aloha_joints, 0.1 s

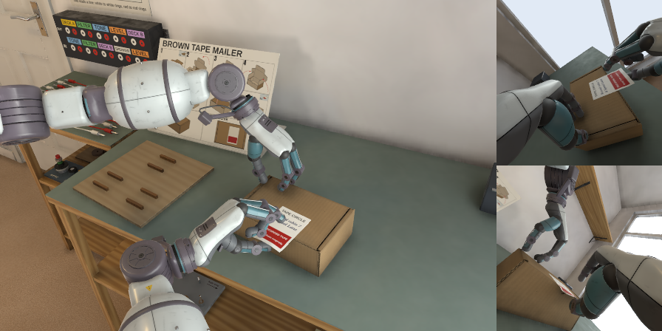R joints 16 26 -50 114 -74 -88 76, 563 -179 101, 64 -55 -54, 51 -21 83, 27, tips 21 25 153, 22 91 155, 8 54 93. L joints 68 19 -65 77 78 -64 -39, 714 -97 99, 1 0 -100, -10 100 0, 30, tips 21 -33 153, 30 -83 154, 5 -83 154. Torso joints 546. Base. Camera 56 -500 710, 66 47 -59, 54 -84 -6
[1.190, 0.333, -1.132, 1.348, 1.363, -1.113, -0.687, 0.25, 0.021, -0.033, 0.153, 0.030, -0.083, 0.154, 0.005, -0.083, 0.154, 0.285, 0.459, -0.865, 1.981, -1.287, -1.537, 1.335, 0.23, 0.021, 0.025, 0.153, 0.022, 0.091, 0.155, 0.008, 0.054, 0.093, 0.546, 0.000, 0.000, 0.000]

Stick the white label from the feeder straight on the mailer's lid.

[1.181, 0.333, -1.129, 1.341, 1.368, -1.101, -0.703, 0.24, 0.021, -0.034, 0.153, 0.030, -0.083, 0.155, 0.005, -0.083, 0.154, 0.287, 0.458, -0.864, 1.979, -1.287, -1.536, 1.335, 0.22, 0.021, 0.027, 0.153, 0.022, 0.089, 0.155, 0.008, 0.054, 0.093, 0.545, 0.000, 0.000, 0.000]
